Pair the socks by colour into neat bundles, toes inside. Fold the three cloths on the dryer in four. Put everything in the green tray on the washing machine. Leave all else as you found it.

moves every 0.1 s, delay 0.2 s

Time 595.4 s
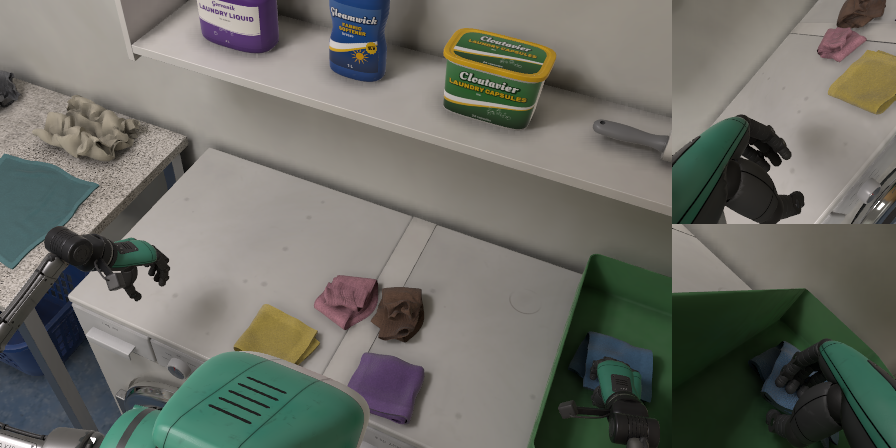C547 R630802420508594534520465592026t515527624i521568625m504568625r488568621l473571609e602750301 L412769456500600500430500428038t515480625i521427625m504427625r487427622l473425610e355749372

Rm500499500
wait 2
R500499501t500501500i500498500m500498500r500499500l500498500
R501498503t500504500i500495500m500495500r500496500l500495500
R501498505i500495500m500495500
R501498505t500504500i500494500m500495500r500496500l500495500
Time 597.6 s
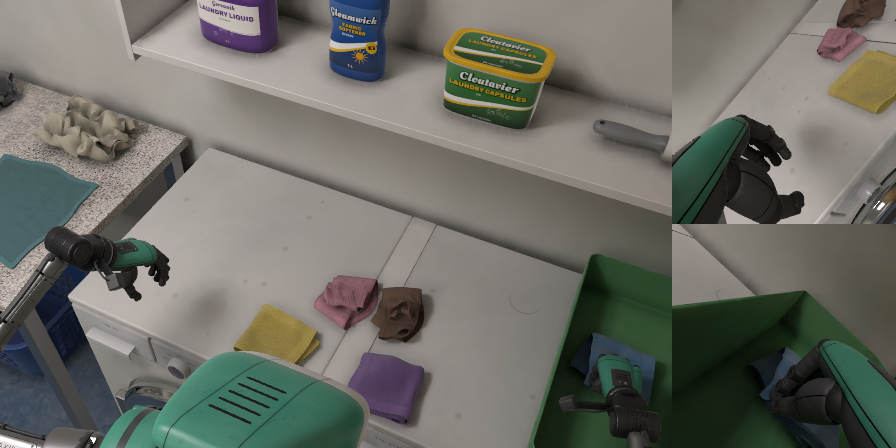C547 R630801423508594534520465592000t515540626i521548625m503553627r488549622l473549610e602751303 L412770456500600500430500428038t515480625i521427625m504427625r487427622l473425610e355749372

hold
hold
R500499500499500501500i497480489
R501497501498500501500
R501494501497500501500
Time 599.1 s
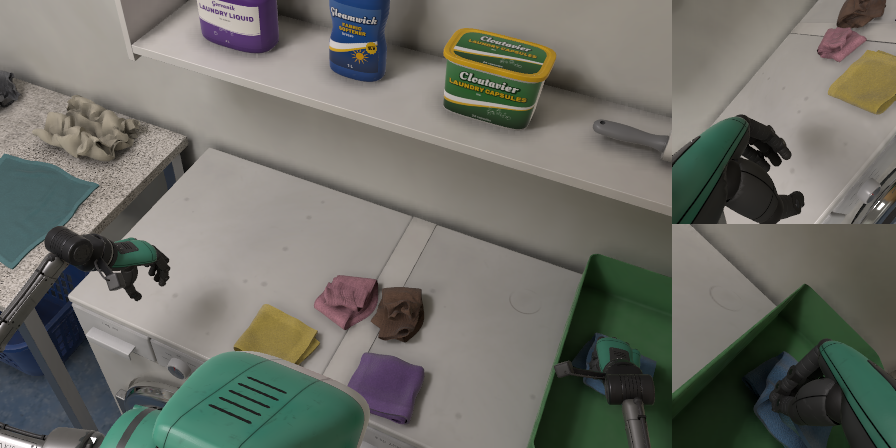C547 R629794425508598517529481594000t514542625i521547624m504553627r488547622l473549610e604751310 L412769456500600500430500428038t515480625i521427625m504427625r487427622l473425610e355749372

R493499508497506499500
R493500508497505499500
R494500507498505499500
R495500505499504499500
R497499503500503499500
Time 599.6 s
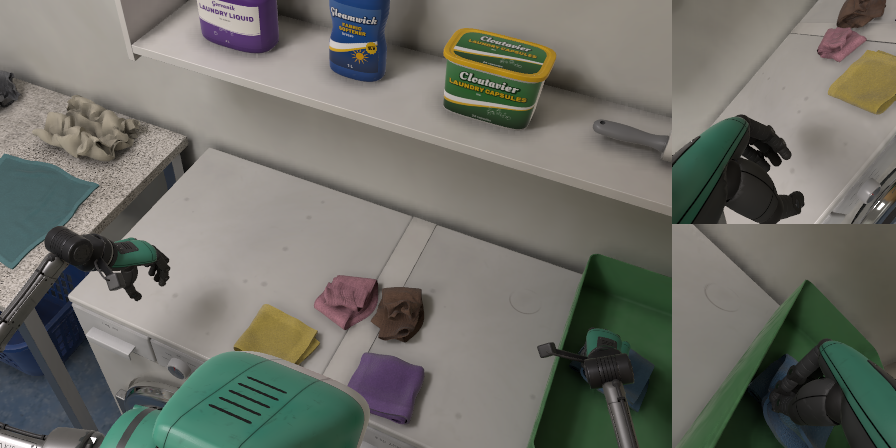C547 R625794429511599511538486592000t514542625i521547624m504553627r488547622l473549610e606752315 L412770456500600500430500428038t515480625i521427625m504427625r487427622l473425610e355749372

hold
hold
hold
R499501500500500501500
R499501501500501502500
R498502501501501503500
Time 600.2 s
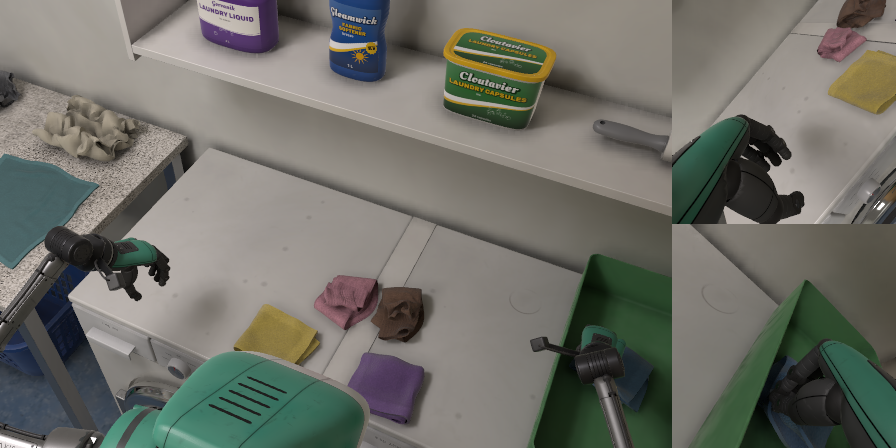C547 R624794430512599510541486590000t514542625i521547624m504553627r488547622l473549610e606753317 L412770456500600500430500428038t515480625i521427625m504427625r487427622l473425610e355749372

R498502501501501503500
R498504500502501504500
R498504500502501504500
R499505499502501504500
R499505499502500503500
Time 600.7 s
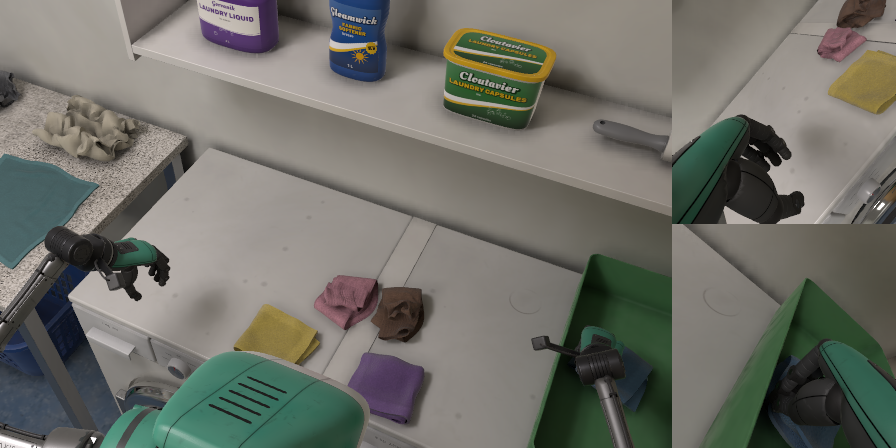C547 R623796430506599512543486589000t514542625i521547624m504553627r488547622l473549610e606753317 L412770456500600500430500428038t515480625i521427625m504427625r487427622l473425610e355749372

R500505499501500502500
R499504500501499502500
R499503500
R500503499
hold
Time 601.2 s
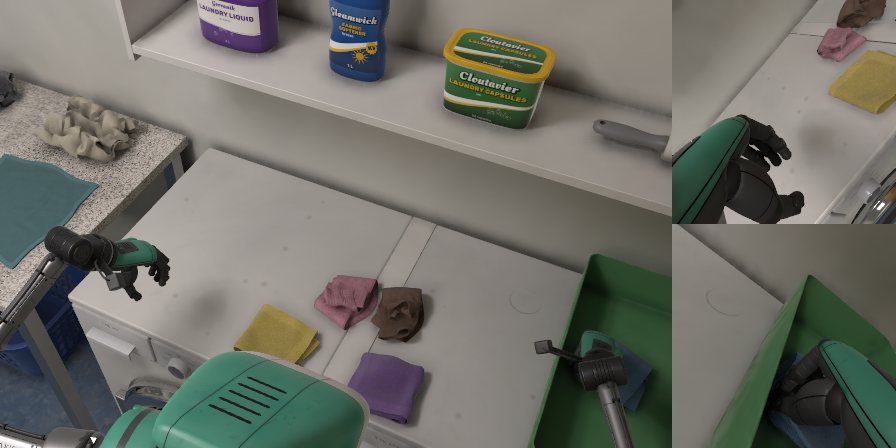C547 R622798430502599514543486589000t514542625i521547624m504553627r488547622l473549610e606753316 L412770456500600500430500428038t515480625i521427625m504427625r487427622l473425610e355749372

hold
R500500500
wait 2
R499500498t507541477
R498500496t505532484i498487494m501489494r499505501l498505500
R498500495t502506496i500506500m500505498r499517502l497515501
R498499496t501482499i501524502m500517498r499525500l498523501
R498499496t501477500i500524500m501516499r500520500l500518500
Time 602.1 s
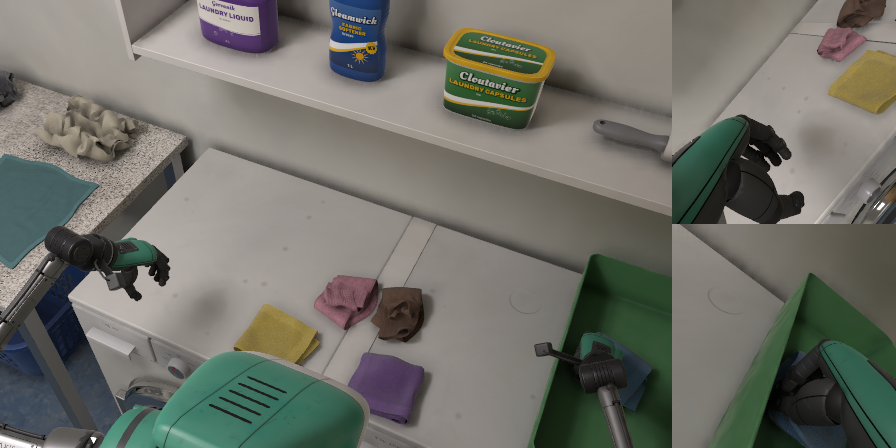C547 R622799429502599514543486589000t514542625i521548625m503554627r487550622l472551610e605753315 L412770456500600500430500428038t515480625i521427625m504427625r487427622l473425610e355749372

R498499495t501476500i499521499m501516499r501508499
R498496494500501501500t500489500i499509499m500508500r501505499l502507499
R499491493t500497500i500502500
R500484492499500501500
R501479490498500501500m500499500
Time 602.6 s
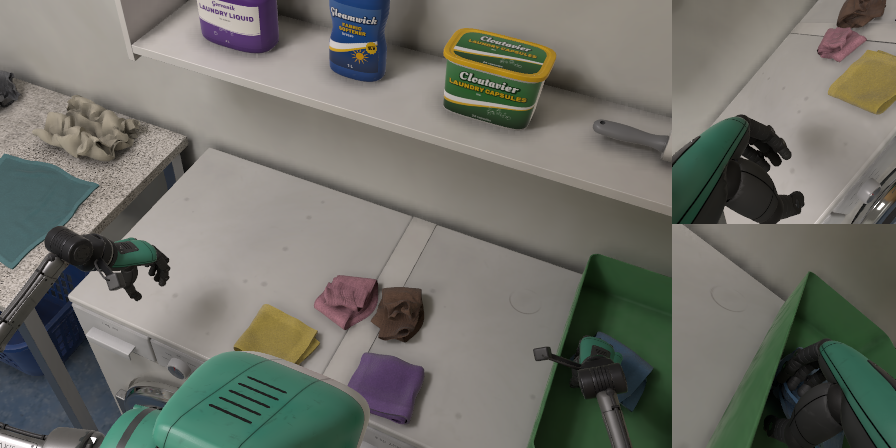C547 R621798427501599514544487589040t515519624i521575625m504574625r487572622l471573610e605752313 L412770456500600500430500428038t515480625i521427625m504427625r487427622l473425610e355749372

R504477489497500500500
R506478489496500500500
R508480488496500499500
R509480488496500499500
R509480488496500499500
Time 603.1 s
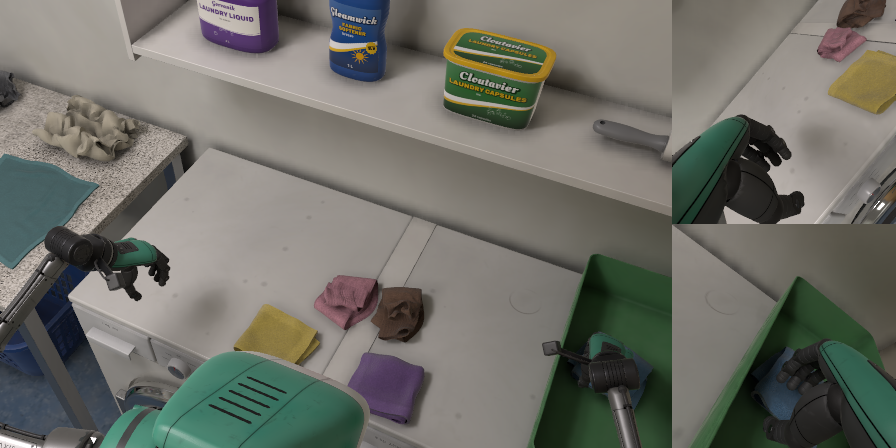C547 R623788421501600510544491589039t515519624i521574625m504574625r488575621l473577610e604751310 L412770456500600500430500428038t515480625i521427625m504427625r487427622l473425610e355749372

R507480488496500500500
R505480488
R504480487498499501500
R502479487498497501500
R500480487497496501500
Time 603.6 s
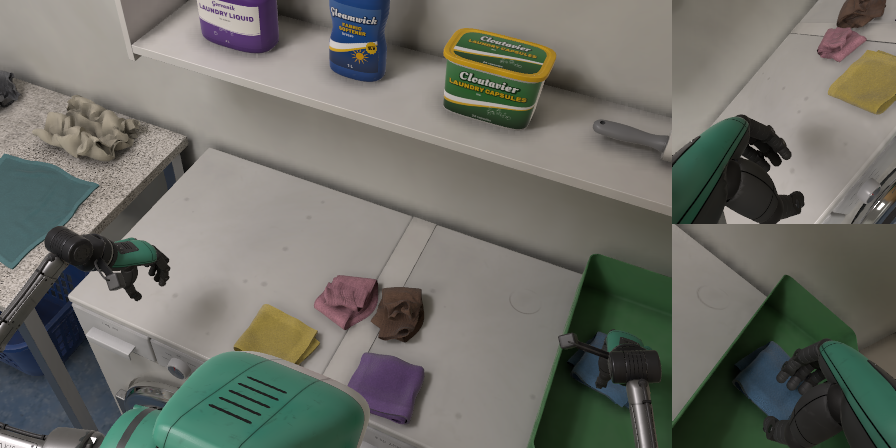C547 R626779416502600505544495590039t515519624i521574625m504574625r488575621l473577610e604750309 L412770456500600500430500428038t515480625i521427625m504427625r487427622l473425610e355749372

R499481488497496501500
R499484489498496501500
R499487491499496501500
R499491494
R499495497
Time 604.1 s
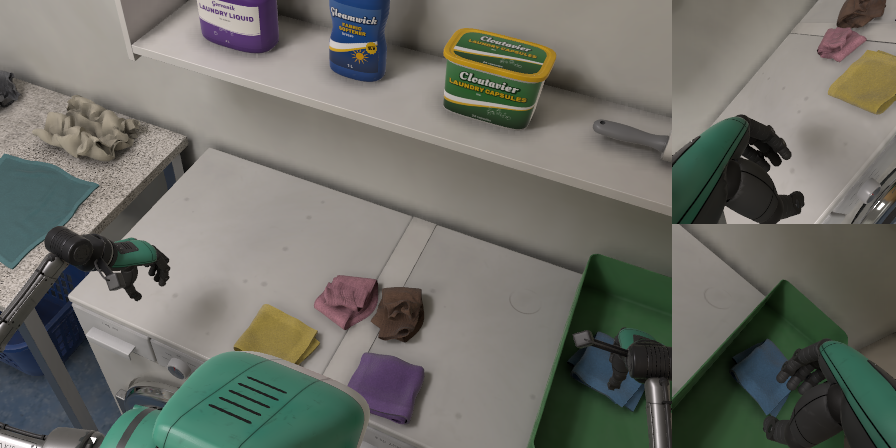C547 R627769410500600501539499592039t515519624i521574625m504574625r488575621l473577610e604749308 L412770456500600500430500428038t515480625i521427625m504427625r487427622l473425610e355749372

hold
hold
hold
R494498502500498500500t500499500i500502500m500502500r500501500l500501500
R486496504500495500500
R475494506500492500500r500501500
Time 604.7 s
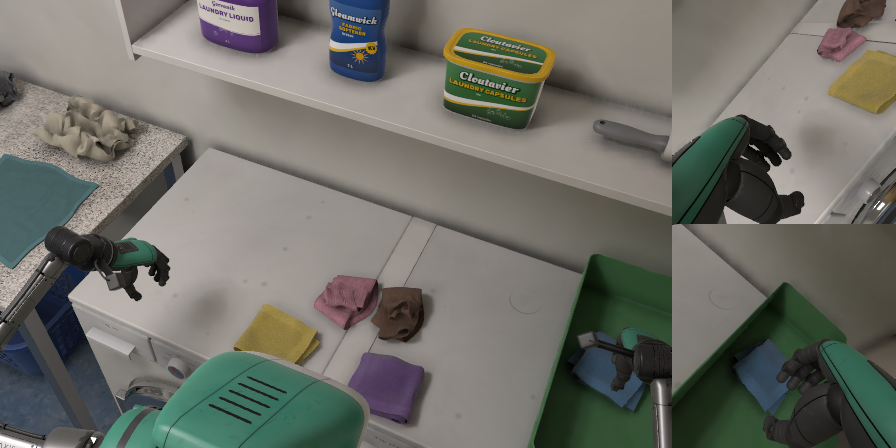C547 R626767408499600500537500593039t515519624i521574625m504574625r488575621l473577610e604749308 L412770456500600500430500428038t515480625i521427625m504427625r487427622l473425610e355749372

R467492508500490500500t500499500
R459491510500488499500
R454491512500486499500
R452493513499486500500
R452494513499486500500
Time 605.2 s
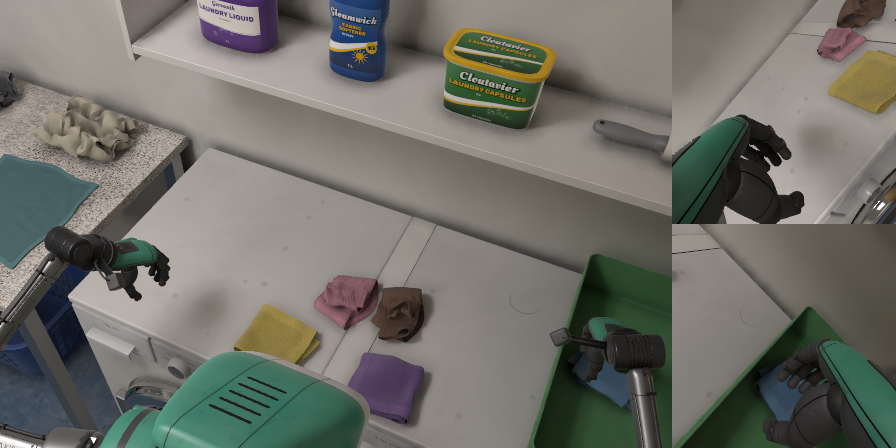C547 R611764412501600500521500598042t515518624i521576625m504576625r488576621l473578610e604749310 L412769456500600500430500428038t515480625i521427625m504427625r487427622l473425610e355749372

R452496513500486501500
R451498513500486501500
R451500513500486500500
R451501513499487500500e503498525
R451502513499487500500e502497527
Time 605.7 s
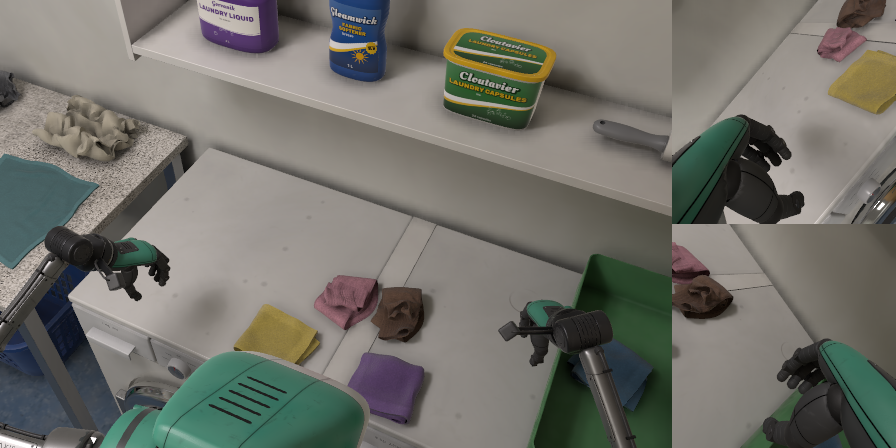C547 R587762418500600500497500600042t515518624i521576625m504576625r488576621l473578610e606750319 L412769456500600500430500428038t515480625i521427625m504427625r487427622l473425610e355749372

R451502512499487500500e500496529
R450505512498487500500
R451503513498488500500
R451505513498488500500
R451505513498487500500
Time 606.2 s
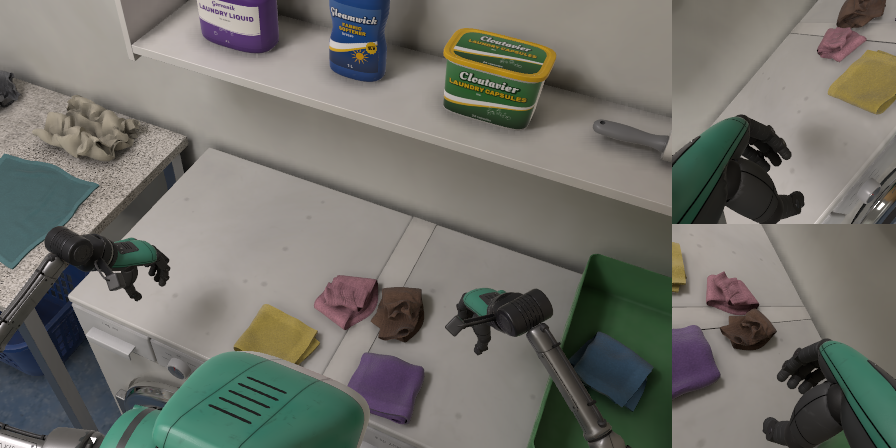C547 R562763424501600497474503597042t515518624i521576625m504576625r488576621l473578610e606749334 L412769456500600500430500428038t515480625i521427625m504427625r487427622l473425610e355749372

R450506513498487500500e489497541
R451506514498488499500e486496542
R451506514498488499500e484496541
R452506514498488499500
R452507514498488499500
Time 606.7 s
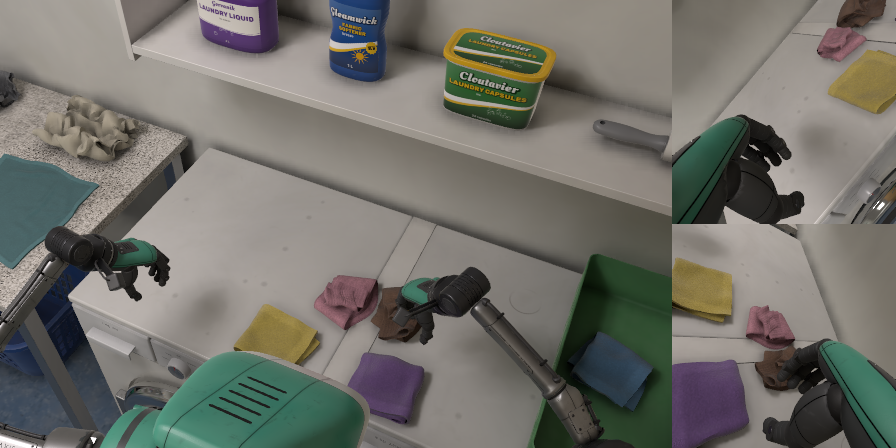C547 R537766431504600494454508589042t515518624i521576625m504576625r488576621l473578610e602748354 L412770456500600500430500428038t515480625i521427625m504427625r487427622l473425610e355749372

R452507514498488499500
R451508514498487499500
R451509514498487498500
R451511515498487498500e467498534
R451511515498487498500e464497532
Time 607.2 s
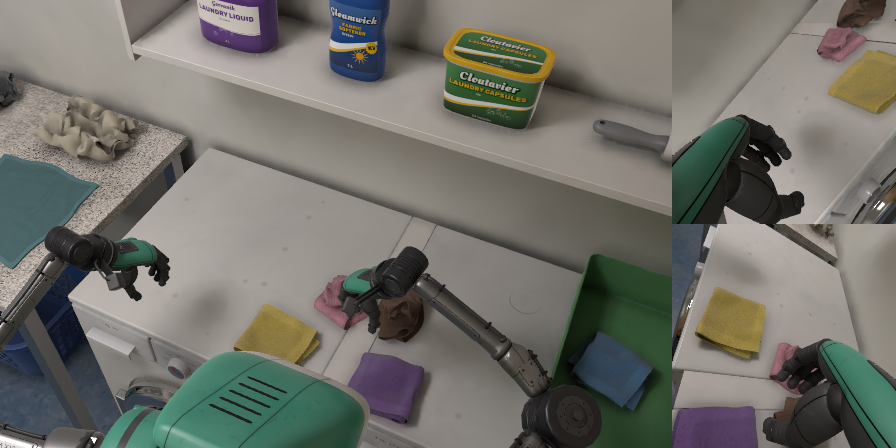C547 R510770438509599490434513574042t515518624i521576625m504576625r488576621l473578610e587747379 L412769456500600500430500428038t515480625i521427625m504427625r487427622l473425610e355750372

R451513515498487498500e461499530
R451515515499487498500e459501528
R453516515499488498500
R454518515499489498500
R456519514499490498500
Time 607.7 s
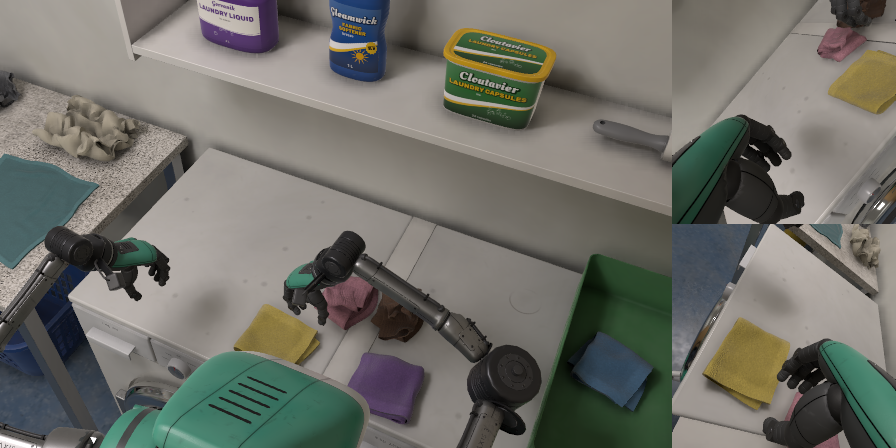C547 R488776445515598489421518559042t515518624i521576625m504576625r488576621l473578610e571747391 L412770456500600500430500428038t515480625i521427625m504427625r487427622l473425610e355749372

R458521514499491498500
R460525514499493498500
R462528513499495498500e459502508
R471531510500496499500e470496504
R482530507e484494501
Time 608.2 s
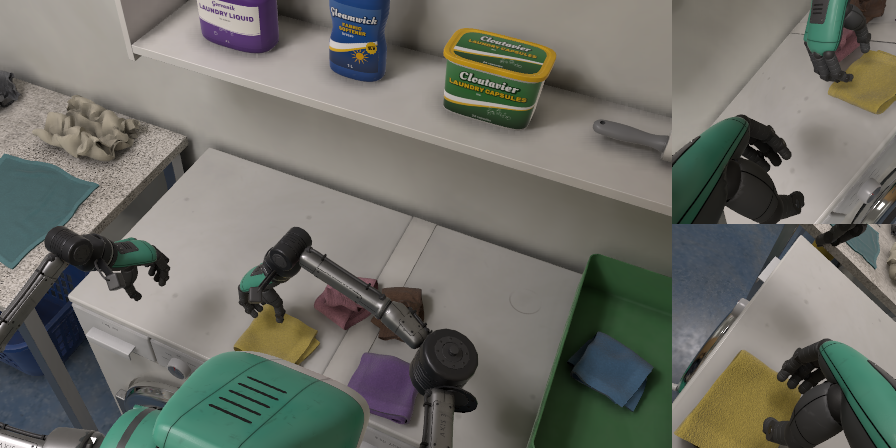C547 R467787452521597489414524545042t515518624i521576625m504576625r488576621l473578610e548750400 L412770456500600500430500428038t515480625i521427625m504427625r487427622l473425610e355749372

R493526504e495500500
R499521501
R501511501
hold
hold
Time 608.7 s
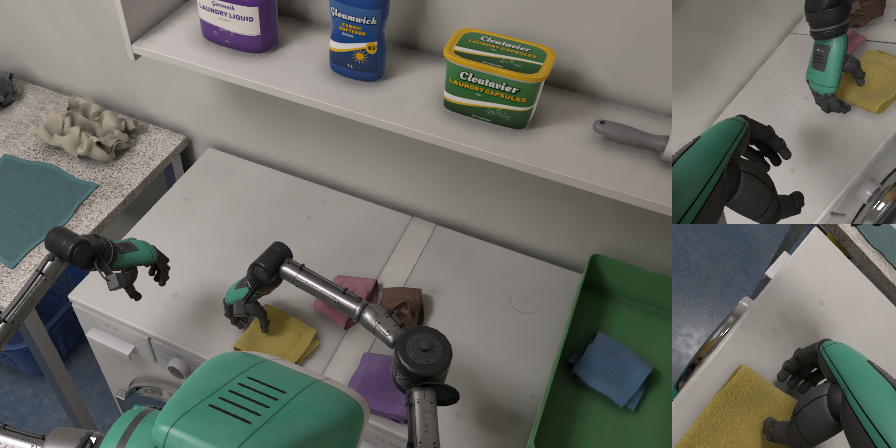C547 R460800454522597489413524542042t515518624i521576625m504576625r488576621l473578610e539749401 L412770456500600500430500428038t515480625i521427625m504427625r487427622l473425610e355749372

hold
R501500500
R501504500
R501507499
R500508499
R500507499
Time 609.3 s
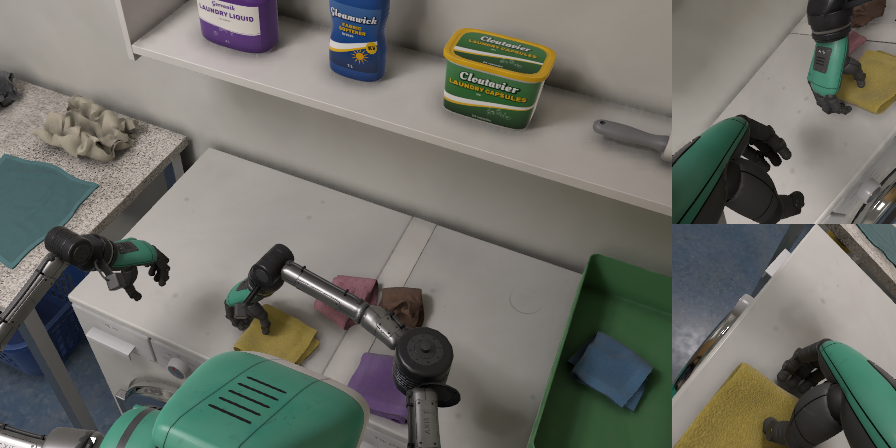C547 R460802455522597489413524543042t515518624i521576625m504576625r488576621l473578610e539751401 L412770456500600500430500428038t515480625i521427625m504427625r487427622l473425610e355749372

R501506500
R501505499500500499500
hold
R501504499
R501503500i500501501
